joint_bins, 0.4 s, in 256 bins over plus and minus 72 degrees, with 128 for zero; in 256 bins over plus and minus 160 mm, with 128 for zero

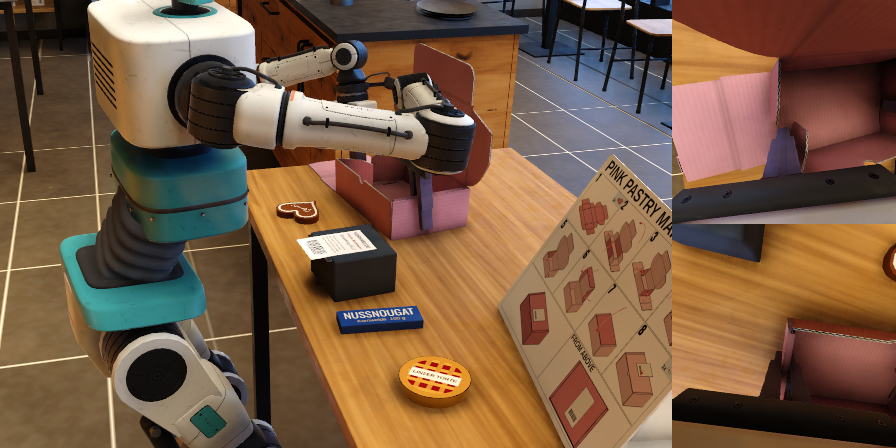R joints 81 27 -90 98 74 -85 -107, 483 -84 828, 14 0 -99, 1 100 0, 9. L joints 48 36 -45 99 68 -99 47, 468 159 823, 0 -24 -97, 0 -97 24, 0. Torso joints 322. Base. Camera -294 -1344 1511, 39 82 -43, 91 -42 1

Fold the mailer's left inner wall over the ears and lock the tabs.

128 128 128 128 128 128 128 0 126 137 133 129 133 128 121 0 128 128 128 128
